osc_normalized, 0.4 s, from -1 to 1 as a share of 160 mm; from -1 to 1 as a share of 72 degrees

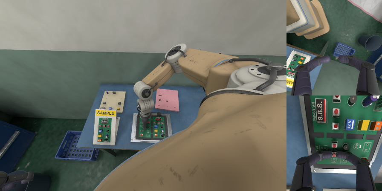R 268 -227 12, 0 0 -100, -74 67 0, 7, tips 0 -12 129, 0 11 130. L 319 289 200, 0 0 -100, 31 95 0, 19, tips 0 18 130, 0 -17 130. Base. Head -40 53. Camera 73 -47 660, 46 -39 -80, -64 -77 0

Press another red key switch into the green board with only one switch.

[0.008, -0.002, 0.031, 0.000, 0.000, 0.000, 1.00, 0.000, 0.000, 0.000, 0.000, -0.004, -0.001, 0.003, -0.001, -0.001, 0.000, 0.000, 0.000, 0.69, 0.000, 0.000, 0.000, 0.000, 0.000, 0.000, 0.000, 0.000, 0.000, 0.000, 0.000]
